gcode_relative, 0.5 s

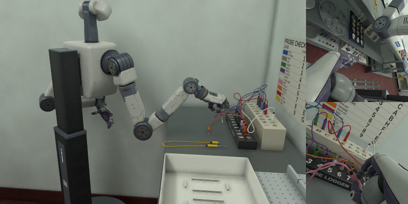R 430 -568 131, 33 -16 -93, 56 -76 33, 2, tips 19 34 107, 18 57 108, 7 45 63, -10 43 56, -22 42 51. L 98 27 14, -83 -55 -3, -51 73 46, 96, tips 15 12 123, 21 -106 124, 4 -106 125, -13 -107 122, -28 -104 102. Base. Camera -656 -1246 591, 64 70 -31, 74 -67 1

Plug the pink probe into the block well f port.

T1 G91 G1 X33.2 Y-37.9 Z92.1 A14.5 B-15.4 C-16.5 S0.0
T1 M100 (thumb) -1.7 -10.9 6.2
T1 M100 (index) -1.8 9.5 7.0
T1 M100 (middle) 0.0 0.8 -1.5
T1 M100 (little) -0.4 0.0 -0.9
